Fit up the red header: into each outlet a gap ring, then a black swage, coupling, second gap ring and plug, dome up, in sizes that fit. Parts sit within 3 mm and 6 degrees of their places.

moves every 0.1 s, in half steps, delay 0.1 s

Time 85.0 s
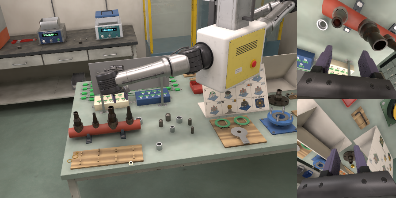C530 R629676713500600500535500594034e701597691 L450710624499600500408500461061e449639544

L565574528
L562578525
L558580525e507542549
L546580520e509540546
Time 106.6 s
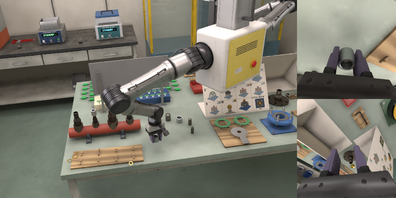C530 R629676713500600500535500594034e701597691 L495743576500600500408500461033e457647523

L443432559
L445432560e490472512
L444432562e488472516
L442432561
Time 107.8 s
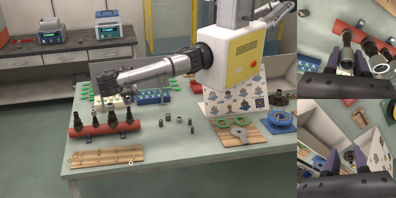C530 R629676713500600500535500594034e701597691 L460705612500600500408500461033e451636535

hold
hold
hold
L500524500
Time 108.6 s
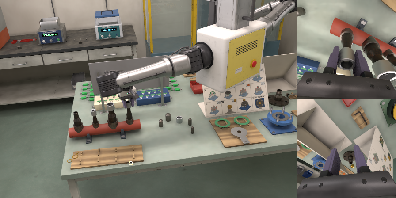C530 R630676713500600500535500594034e701597691 L460713613500600500408500461033e450638537

L500516500
hold
L500502500
hold
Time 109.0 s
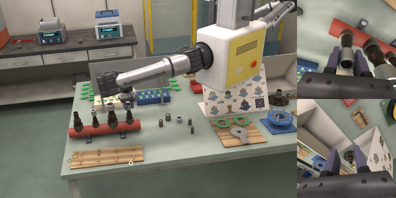C530 R629676713500600500535500594034e701597691 L459716613500600500408500461033e450639538

hold
L500502500500500500516
hold
hold
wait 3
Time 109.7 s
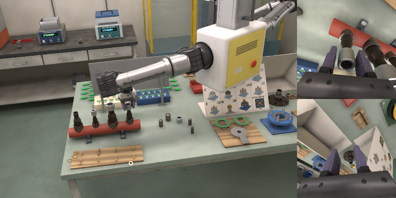C530 R629676713500600500535500594034e701597691 L459716613500600500408500461048e450639538

hold
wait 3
L500474500500500500506
L503444499
L512420503
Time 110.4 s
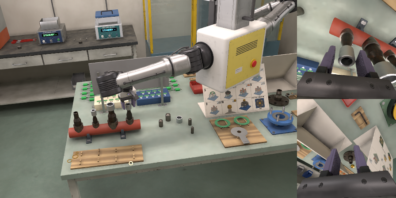C530 R629676713500600500535500594034e701597691 L460712613500600500408500461049e450638537

L529414507500498500500
L561446515500496500500
L589490524500496500500e489506543
L600528526500496500500e488518563
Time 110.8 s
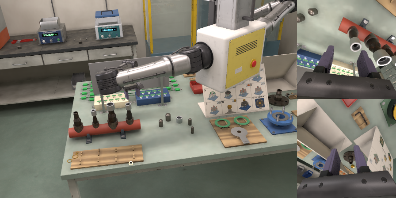C530 R629676713500600500535500594034e701597691 L469698616499600501409500459055e450634537

L594548524498496499500e490534567
L589560521498496499500e495546571
L586564522501496498500
L586566522501496498500
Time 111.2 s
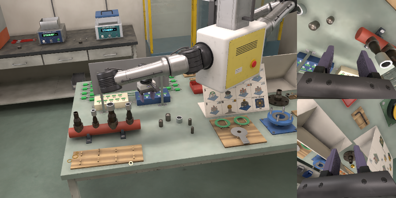C530 R629676713500600500535500594034e701597691 L489709621499600500410499457055e448641551

L586566522500496500500
L586566522500496500500
L586566522500496500500
L584566520500496500500e535566572
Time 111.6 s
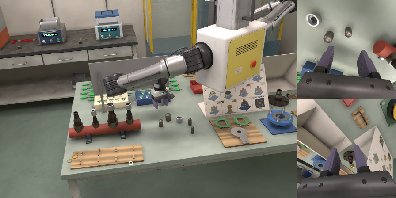C530 R629676713500600500535500594034e701597691 L508724626500600500411500454055e451655568

L584564520501496498500e541564569
L581562521501496498500e547564561
L575558517500496500500
L561546513500496500500
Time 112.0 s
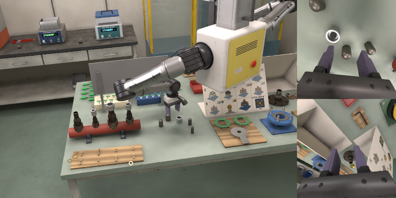C530 R629676713500600500535500594034e701597691 L526738631500600500413500451055e460670583

L543532511
L520516506
L506504502
hold
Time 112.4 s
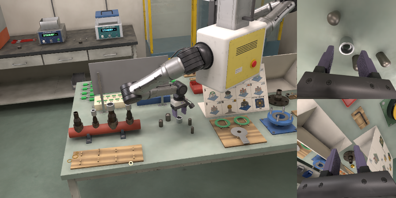C530 R629676713500600500535500594034e701597691 L534744632500600500414500450055e467678589

hold
L500520500
L500540500
L500546500
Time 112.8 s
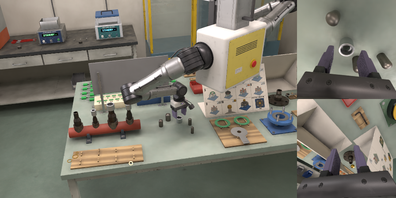C530 R629676713500600500535500594034e701597691 L534747632500600500414500450055e468679589

L500542500e509512501
L500532500
L500520500
L500510500
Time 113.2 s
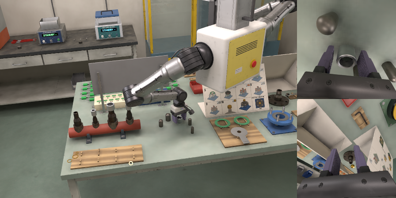C530 R629676713500600500535500594034e701597691 L534755632500600500414500450055e470682589

hold
hold
hold
L500500500500500500474
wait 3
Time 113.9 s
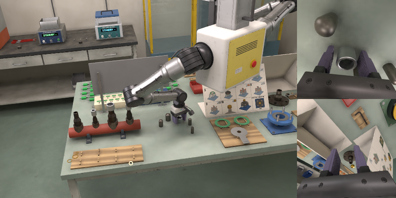C530 R629676713500600500535500594034e701597691 L534756632500600500414500450055e470683589

hold
hold
hold
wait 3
L498476499
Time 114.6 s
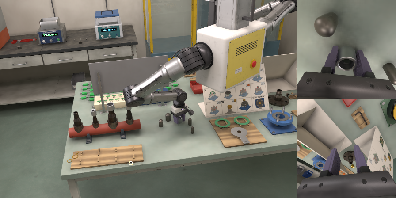C530 R629676713500600500535500594034e701597691 L534756632500600500414500450038e470683589

L494448498
L470430495500498500500
L444424491e452444472
L424428485e446432458
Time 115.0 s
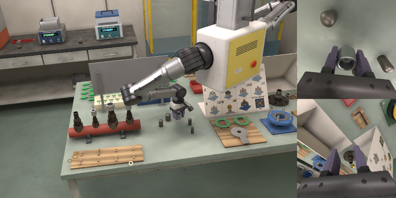C530 R630676713500600500535500594034e701597691 L532747632500600500414500449038e466678587

L415434484500498500500e449432446
L415440484e453434439
L415442484500498500500e460434436
L414442483500498500500
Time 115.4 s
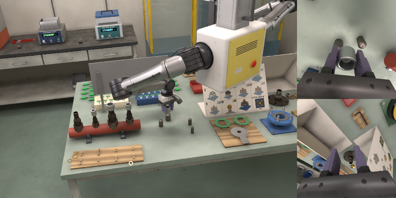C530 R629676713500600500535500594034e701597691 L514732628500600500414500448038e455663576

L412442482500498500500
L414442483
L413442485499498502500
L413442485499496502500
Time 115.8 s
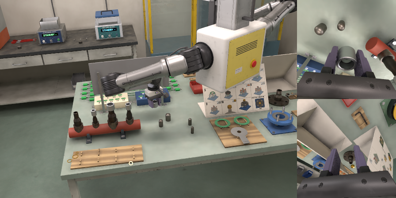C530 R629676713500600500535500594034e701597691 L495719624500600501415501447038e449650560

L413442485
L411446484500498500500
L408452481500496500500
L405460482e505468451
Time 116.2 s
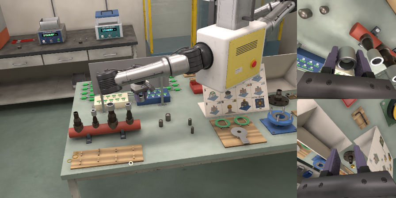C530 R629676713500600500535500594034e701597691 L475706621500600500416500445038e448640546

L400470481500498500500e506474461
L398480482500498500500e506482468
L396486481e505488477
L396492481499496502500e504490483
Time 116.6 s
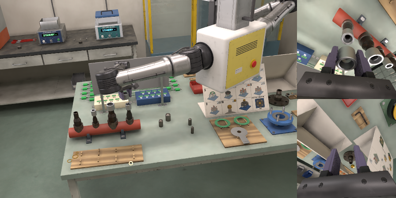C530 R629676713500600500535500594034e701597691 L454700617500600500417501444038e450634537

L396494481e502496494
L396498481e500498500
L397502479500496500500e498500506
L396506481e497498512
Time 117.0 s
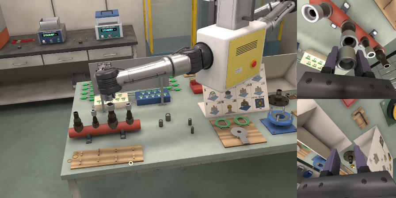C530 R629676713500600500535500594034e701597691 L431699612500600500418500442038e450633535

L396510481501498503500
L396512481501498503500
L398512482499496502500
L402512483
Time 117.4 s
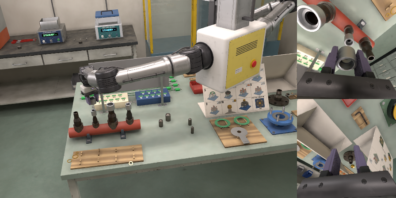C530 R629676713500600500535500594034e701597691 L408701607500600501420501441038e449634540

L408512484
L427510489502498501500
L448508493
L473504497
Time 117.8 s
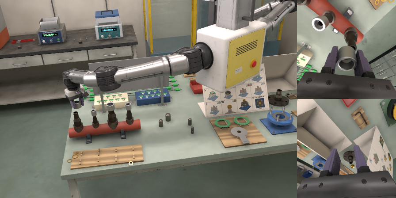C530 R629676713500600500535500594034e701597691 L388703604501600501421501439038e448637550

L491502499
hold
hold
L501522503
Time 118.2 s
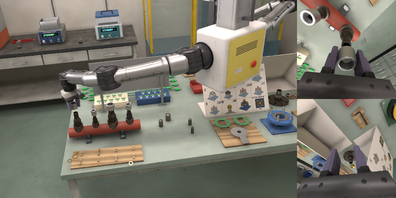C530 R629676713500600500535500594034e701597691 L385704603500600501421501439038e447638553

L501544503
L502544501
L500530500
L500520500
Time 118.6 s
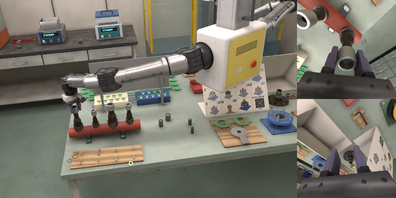C530 R630676713500600500535500594034e701597691 L385711603500600501421501439038e448641556

L500516500
L500508500
hold
hold
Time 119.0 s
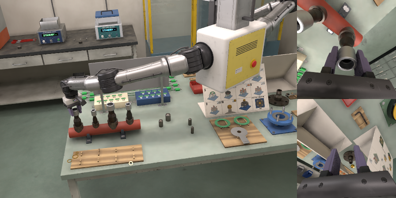C530 R629676713500600500535500594034e701597691 L385714603500600501421500439038e448643557

L500502500500500500516
hold
hold
hold
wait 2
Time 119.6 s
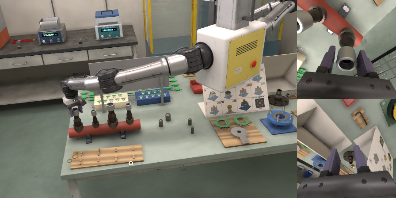C530 R629676713500600500535500594034e701597691 L385715603500600501421500439053e448643557

hold
hold
R500482500 L501476498e496480491
R500460500 L506452494
R498442499 L525444476
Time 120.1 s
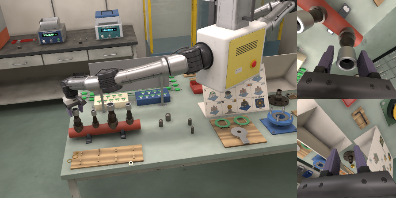C530 R630674713500600500535500594034e701596690 L385713603500600501421500439054e448642556

R500430500 L548448455
R503426499 L562458440
R500432500 L566468438
R500444500 L568474439498500499500
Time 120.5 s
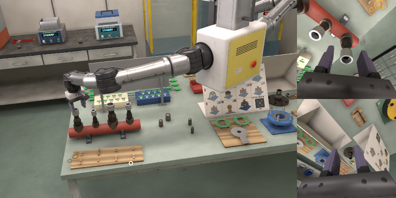C530 R629660713500600500535500594034e702589685 L394701595499600501421500439054e450634538

R500460500 L564478441
R500480500 L552484452
L536488466
L518494483
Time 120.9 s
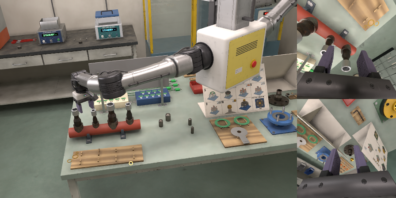C530 R629651713500600500535500594034e702585681 L407696583499600500421499439054e456630520

hold
L502500501
hold
L500502500
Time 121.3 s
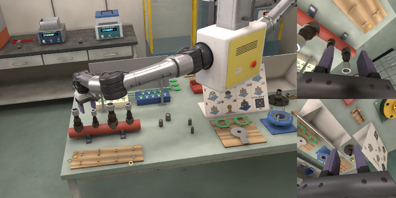C530 R629651713500600500535500594034e702585681 L410696581500600500421500439054e458630517

R500508500 L500508500
R500520500e500516500 L500520500e500516500
R500534500e498532499 L500534500e500532500
R500546500e500544500 L500546500e500544500
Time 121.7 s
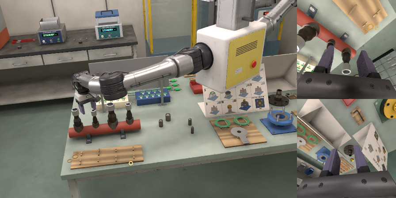C530 R629653713500600500535500594034e702587682 L410698580500600500421500439054e457631517

R500552500e500546504 L500552500e499546502
R500546500e501542503 L500546500e499540502
R500538500e500538500 L500538500e500536500
R500538500e501538498 L500536500e500538500
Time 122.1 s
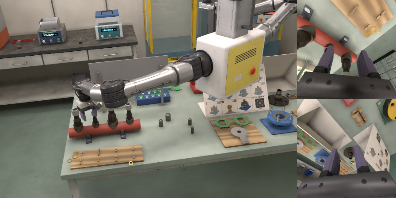C530 R629663713500600500535500594034e702596682 L410708580500600500421500439054e457640517

R500538500e501540498 L500540500e501540498
R500540500e500540500 L500540500e500542500
R500538500e500540500 L500538500e500540500
R500538500e501538498 L500538500e500538500
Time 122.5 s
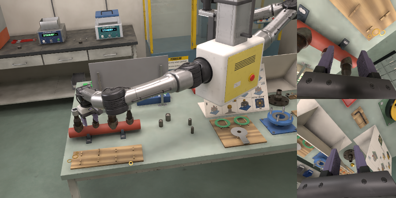C530 R629672713500600500535500594034e702605682 L410717581500600500421500439054e457649517

R500540500e500540500 L500540500e500540500
R500538500e500540500 L500538500e501540498
R500530500e500536496 L500530500e501538498
R500516500e500524496 L500516500e502528497
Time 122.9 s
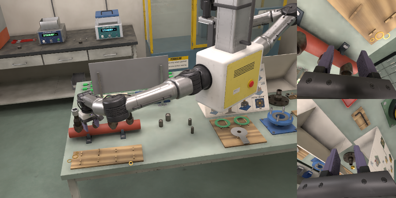C530 R629681713500600500535500594034e702614682 L410726580500600500421500439054e457658517

hold
hold
R500502500
hold
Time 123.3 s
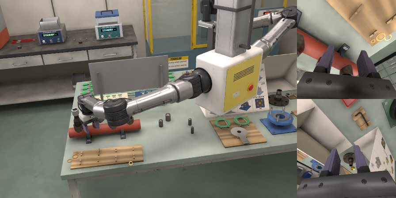C530 R629682713500600500535500594034e702617681 L410727580500600500421500439054e457661517

L500502500
L490508496500500500473
L473518487500504500500
L453528477500508500500
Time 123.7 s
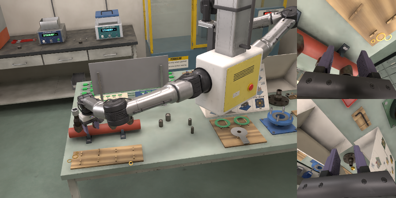C530 R629683713500600500535500594034e702617682 L409728580500600500421500439054e457661517

L437540469500510500500
L429546466500510500500
L429546466502510501500
L438538470501510503500
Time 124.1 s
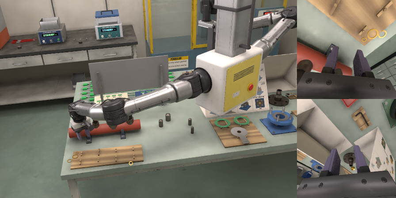C530 R629683713500600500535500594034e702617682 L396736574501600500417501444032e455664523

L453530477499508502500
L471518486
L487508494
hold
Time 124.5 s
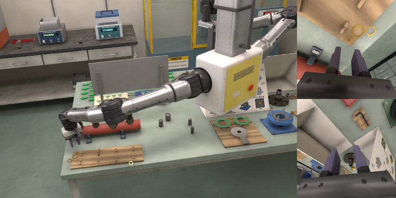C530 R629683713500600500535500594034e702617682 L386743569500600500414501449027e452669530

hold
hold
L502520501500508500500e497500508
L504540500500516500500
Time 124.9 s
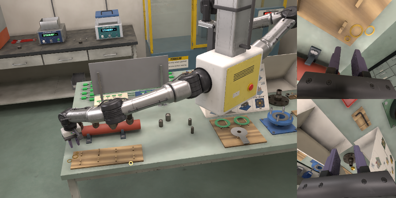C530 R629683713500600500535500594034e702617682 L385743569500600500414500450027e452669530

L503546502500512500500
L502542501500506500500
L500532500
L498522499
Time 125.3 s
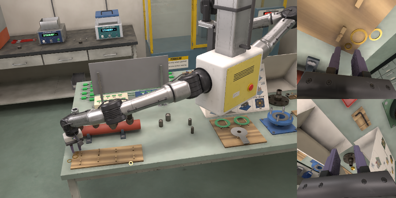C530 R629683713500600500535500594034e702617681 L386753569500600500410500457027e451672534

hold
L500504500
hold
hold
L500500500500500500485
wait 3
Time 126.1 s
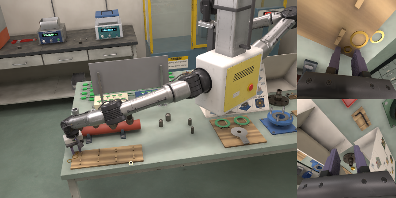C530 R629683713500600500535500594034e702617681 L386755569500600500410500457027e451673535

hold
hold
hold
hold
hold
